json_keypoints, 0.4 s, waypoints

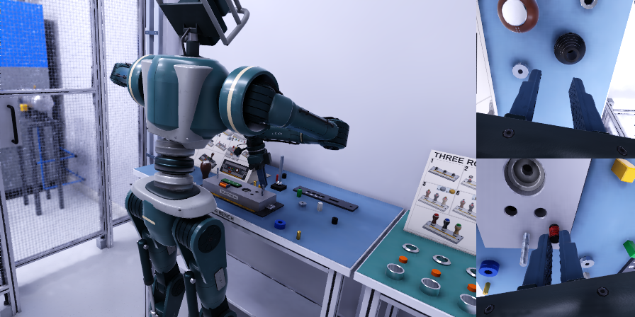R 319 -99 77, 12 -29 -95, 93 36 1, 10. L 270 276 123, 0 -1 -100, -99 16 0, 33. Base. Camera -655 -759 540, 74 60 -30, 65 -76 8
{"right": {"points": [305.3, -64.6, 190.7, 305.1, -104.2, 76.4, 333.3, -93.4, 76.6]}, "left": {"points": [270.4, 277.3, 243.0, 243.9, 280.4, 123.0, 296.8, 272.1, 123.0]}, "base": [0.0, 0.0, 0.000]}

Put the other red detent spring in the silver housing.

{"right": {"points": [290.8, -52.6, 191.5, 293.7, -90.4, 77.2, 312.4, -83.4, 77.1]}, "left": {"points": [270.5, 277.5, 242.7, 243.9, 280.5, 122.7, 296.8, 272.2, 122.7]}}
